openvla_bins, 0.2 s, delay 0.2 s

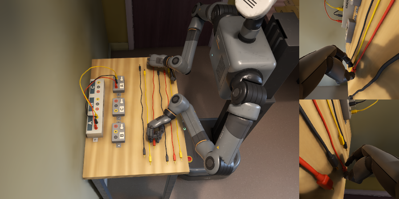R 19 -225 1532, -16 -21 97, -98 -12 -18, 6, tips 17 30 123, 25 63 125, 6 44 75, -13 40 67. L 23 199 1258, -7 97 21, 97 1 26, 6, tips 17 -31 124, 25 -62 125, 6 -44 75, -13 -40 66. Base. Camera 1187, 1 -54 -84

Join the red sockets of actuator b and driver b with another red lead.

128 128 128 128 128 128 10 129 130 129 128 125 128 128 128 128 128 128 128 128 128 128 128 128 128 11 129 126 128 128 130 128 128 128 128 128 128 128 128 128 128
